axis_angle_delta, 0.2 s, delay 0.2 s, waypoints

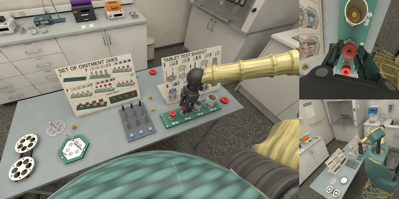R 483 -381 956, 0 0 -100, -99 12 0, 41. Base. Head -20 51. Camera 121 -26 1601, 59 -21 -78, -34 -94 0

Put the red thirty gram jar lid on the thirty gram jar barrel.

position: 0.1 -0.1 -0.3; rotation: -0.25 -0.96 -0.10 0.4; gripper: 5.6
base: 0.0 0.0 0.0
head: 0.2 0.0
